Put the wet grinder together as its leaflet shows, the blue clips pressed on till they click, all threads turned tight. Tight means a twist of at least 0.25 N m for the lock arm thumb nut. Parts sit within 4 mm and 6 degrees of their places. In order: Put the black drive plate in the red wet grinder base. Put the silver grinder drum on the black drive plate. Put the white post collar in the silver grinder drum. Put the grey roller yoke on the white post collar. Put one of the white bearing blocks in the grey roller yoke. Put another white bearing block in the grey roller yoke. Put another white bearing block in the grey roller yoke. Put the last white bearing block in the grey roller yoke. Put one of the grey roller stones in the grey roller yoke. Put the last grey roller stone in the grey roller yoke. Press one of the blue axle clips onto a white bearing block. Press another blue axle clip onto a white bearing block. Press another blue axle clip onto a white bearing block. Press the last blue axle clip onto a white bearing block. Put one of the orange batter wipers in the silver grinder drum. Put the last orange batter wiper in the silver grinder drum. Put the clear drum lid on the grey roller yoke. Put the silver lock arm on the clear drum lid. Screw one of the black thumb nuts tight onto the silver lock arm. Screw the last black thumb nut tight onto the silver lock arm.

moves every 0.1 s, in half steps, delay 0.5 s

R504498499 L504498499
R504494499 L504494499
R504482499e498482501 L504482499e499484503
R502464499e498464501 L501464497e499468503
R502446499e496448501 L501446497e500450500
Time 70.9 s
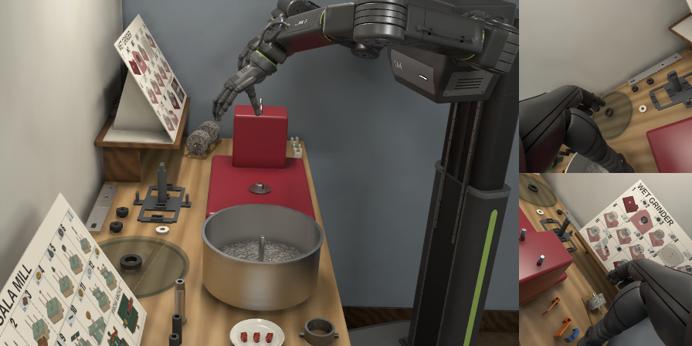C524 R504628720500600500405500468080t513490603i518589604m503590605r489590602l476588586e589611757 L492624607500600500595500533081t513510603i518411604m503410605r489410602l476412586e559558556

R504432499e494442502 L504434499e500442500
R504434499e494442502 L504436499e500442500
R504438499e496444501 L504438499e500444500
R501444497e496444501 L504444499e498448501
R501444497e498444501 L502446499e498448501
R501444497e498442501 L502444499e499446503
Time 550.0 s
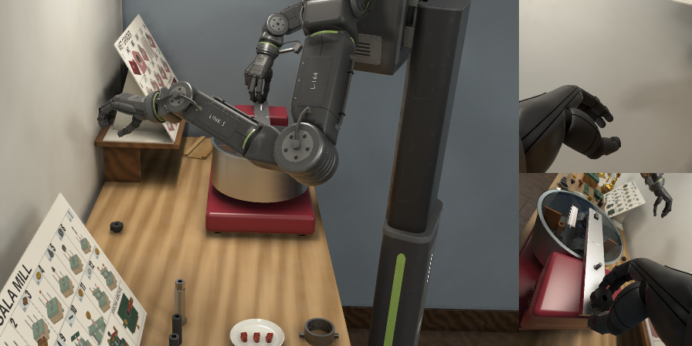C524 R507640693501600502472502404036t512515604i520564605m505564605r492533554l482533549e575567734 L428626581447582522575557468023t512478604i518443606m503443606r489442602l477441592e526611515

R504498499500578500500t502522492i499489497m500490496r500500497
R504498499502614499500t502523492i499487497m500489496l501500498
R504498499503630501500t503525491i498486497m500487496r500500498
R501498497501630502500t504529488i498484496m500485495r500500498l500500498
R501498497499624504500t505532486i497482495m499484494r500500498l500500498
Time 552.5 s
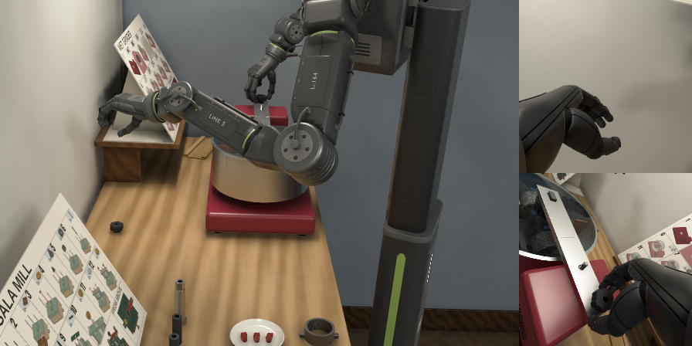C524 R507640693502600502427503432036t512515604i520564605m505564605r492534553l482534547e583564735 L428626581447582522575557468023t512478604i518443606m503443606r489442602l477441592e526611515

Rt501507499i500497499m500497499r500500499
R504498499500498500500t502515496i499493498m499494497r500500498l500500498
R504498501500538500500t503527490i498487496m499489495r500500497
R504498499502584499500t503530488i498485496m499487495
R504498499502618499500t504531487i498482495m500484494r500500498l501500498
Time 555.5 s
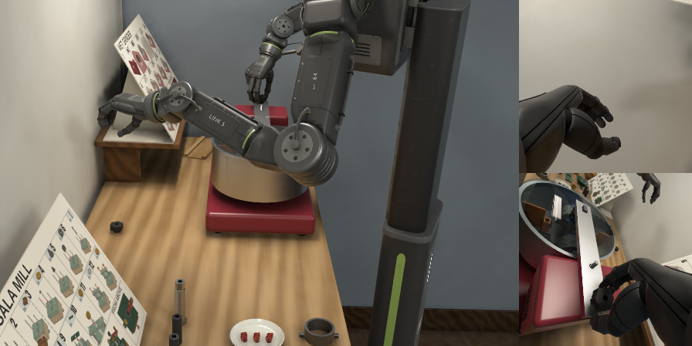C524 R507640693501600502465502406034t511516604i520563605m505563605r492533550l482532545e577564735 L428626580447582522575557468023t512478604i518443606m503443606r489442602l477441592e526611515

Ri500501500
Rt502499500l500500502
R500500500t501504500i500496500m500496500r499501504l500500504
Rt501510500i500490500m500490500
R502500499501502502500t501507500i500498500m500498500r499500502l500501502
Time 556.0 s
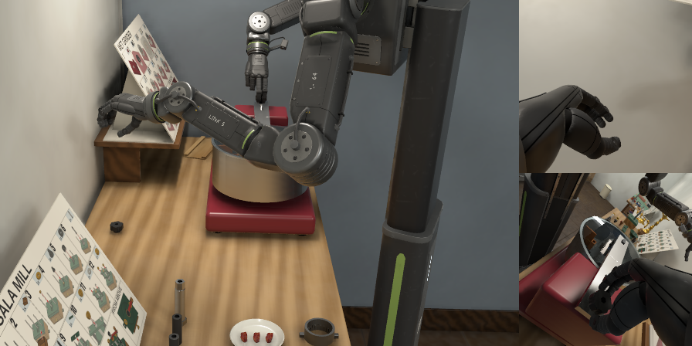C524 R506640692501600500502500400034t511516604i520563605m505562605r492533551l482532546e568567734 L428626580447582522575557468023t512478604i518443606m503443606r489442602l477441592e526611514

R502500499501504502500t502516496i499493498m500494498r500500498l500501499
R502500499500522500500t503527490i498488496m499489495l501500498e511492503
R502500499500562500500t504531486i498484495m499485494l501500498
R502500499502600499500t504532486i498482495m499483494r500500498l501500498
R502500499503622501500m500483494r500500498l501500498
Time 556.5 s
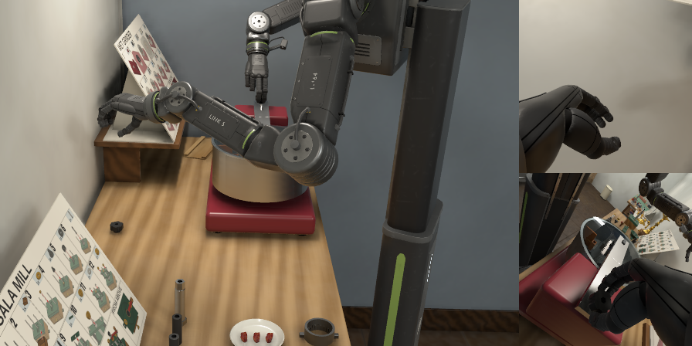C524 R506640692501600500502500400027t512520605i521559606m505559606r491534555l482532550e568567734 L428626580447582522575557468023t512478604i518443606m503443606r489442602l477441592e526611515

R502500499501628502500r500500498
R501500497499622503500i496482494r500500498l500500498
R501500497499616503500
R501500497499616503500r500500498l500500498
R501500497499620504500
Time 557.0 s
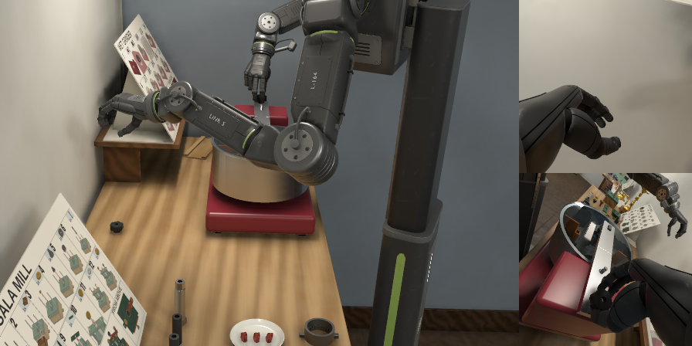C524 R507640692501600502450502414023t512523604i522559605m505558605r492534552l483533547e577564735 L428626580447582522575558468023t512478604i518443606m503443606r489442602l477441592e526611515

R499498498501630504500
R498498501502638506500t506532486r500501498l500501499
R498498501502630506500t504522492i498489497m500489496r500501499
R498498501502590506500t501505499i500497500m500497500r500500501l500500501
R498498501503532503500t500499500i500501500m500501500r500499501l500499501
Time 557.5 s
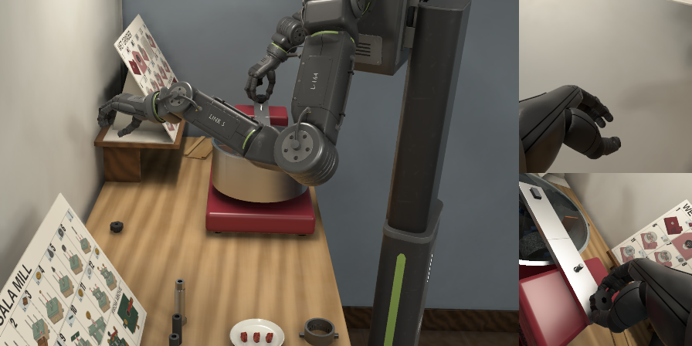C524 R507640692503600500402503480023t511522604i520558605m505558605r492533549l482533544e586565734 L428626580447582522575557468023t512478604i518443606m503443606r489442602l477441592e525611515

R498500501503462501500i500502500m500502500
R501500502502406499500t501500500i500503500m500502500
R504500501499374498500t501500500i500504500m500503500
R505500503500364500500t500496499i500505500m500504500r500500501l500500501
R501496502497372503500t501496500i500503500r500500503l500500502
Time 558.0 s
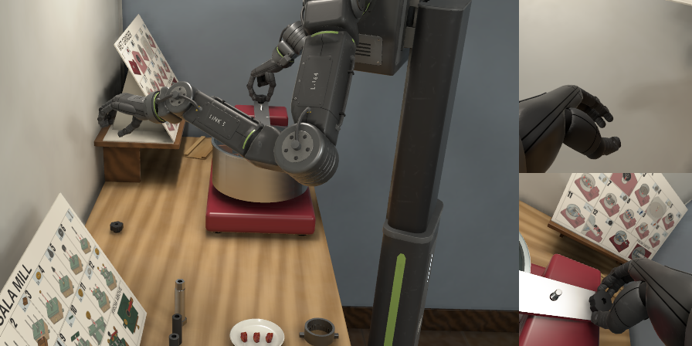C524 R507640692500600499410500543026t510519604i521558605m505559605r492534549l482533545e581574732 L428626580447582522575557468023t512478604i518443606m503443606r489442602l477441592e525611515

R497494503497382505500i500501500l500500503
R495494504497386503500l501499502
R496496501499382503500t501500500r500500502l500500501e445494505
R497494499496372501500l500500501
R499494496494362502500r500500502l500500501
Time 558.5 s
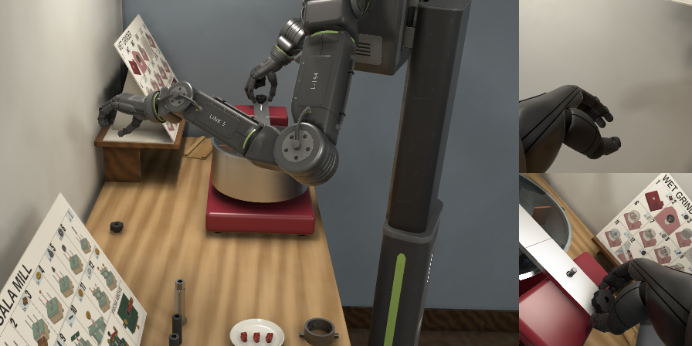C524 R507641692503600501406503467035t511516604i520564605m505564605r492533550l482533546e586565734 L428626581447582522575558468023t512478604i518443606m503443606r489442602l477441592e526611515

R499494496494370500500t500504500i500497500m500497500r500501502l500500502
R498494494496410499500t500509500i499500500m500491500
Rt500502500i499499500m500499500
Rt501510498i499495499m500497499r500500499l501501500
R504498499500512500500t502519494i499489498m500493497r500500498l501501498
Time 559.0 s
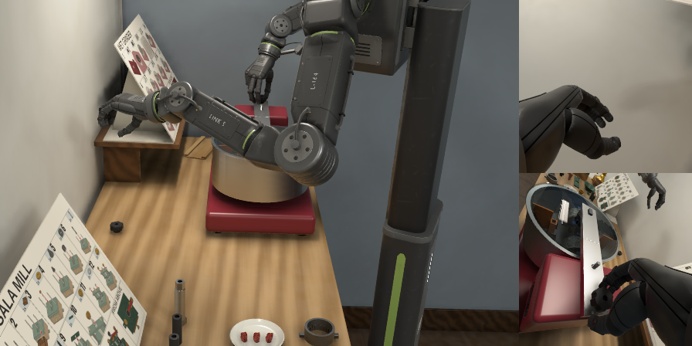C524 R507640693500600502473502404036t512515604i520564605m505564605r492533554l482532548e576564735 L428626581447582522575557468023t512478604i518443606m503443606r489442602l477441592e526611515

R504500499500556500500t502524492i499486497m500489496
R504500499500598500500m500489496r500500498l500500498
R504500499501622502500t504525491i499486497m500488496r500500498l500500498e576472508
R504500499501628502500t506529488i498484496m499486495r500500498
R504498499499624503500t506530487r500500498l500500498
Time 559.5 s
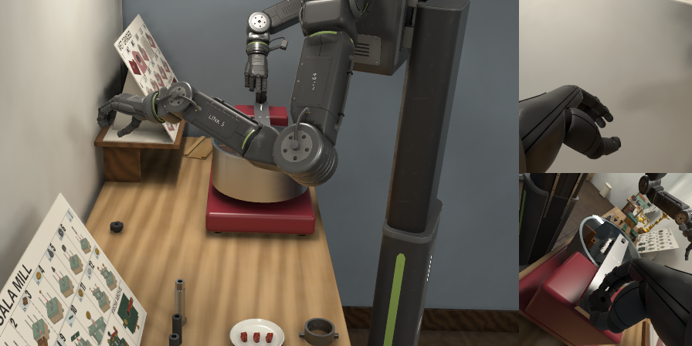C524 R506640692500600501497501400025t512522604i520560605m505559604r492534554l482533548e568567734 L428626580447582522575557468023t512478604i518443606m503443606r489442602l477441592e526611514

R503500497499618503500t507530487i497483495r499500498e555508495
R501500496499616503500r499500498l500501498
R501500497499620504500
R499498498501628504500r500501498l500501498
R497498499502636506500
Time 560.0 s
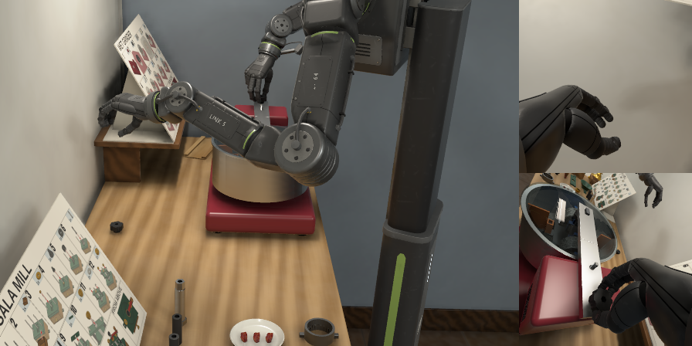C524 R507640692502600502424503435023t511523604i520560605m505558604r492534551l482533546e581562735 L428626580447582522575558468023t512478604i518443606m503443606r489442602l477441592e526611515

R497498499502632506500t504522492i499488497m500490497
R497498499502596506500t501507498i500497499m500497499r500499501l500500501
R497498499501540504500t499500500i500501500m500501500
R497498499503468501500t501500500i500502500m500502500
R500500500502410499500t501500500i500503500m500503500
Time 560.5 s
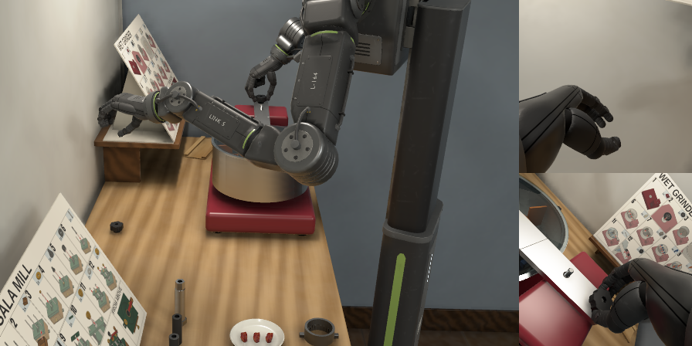C524 R507640692503600500400503506023t511523604i519559605m504558604r492534548l482534543e585569733 L428626580447582522575558468023t512478604i518443606m503443606r489442602l477441592e526611515

R504500501500376500500t502500499i500504500m500503500
R504498501498366501500t501499499m500503500e521438512
R501496502497372503500i500501500m500502500
R497494503497382505500i500499500
R495494504497386505500
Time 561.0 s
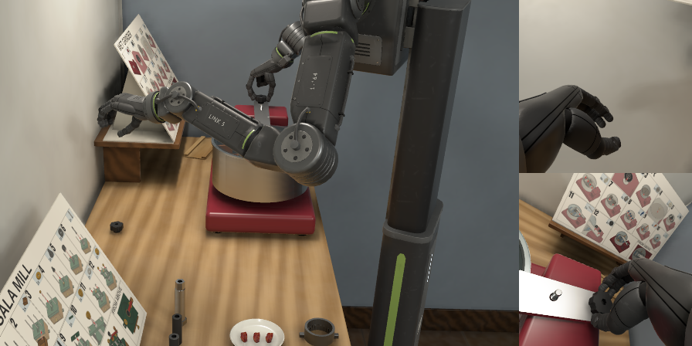C524 R506640692502600500403502525029t511519604i519561605m504559604r492533549l482534544e584573733 L428626580447582522575557468023t512478604i518443606m503443606r489442602l477441592e525611515

R495494504497382503500t500497501r500500501l500500501
R497494499496372501500r500500502
R497494497494362502500l500500501
R499494496494368500500t501503501i500501501m501498501r500500506l501498505e410518493
R499494496494406500500t501509501m501493501
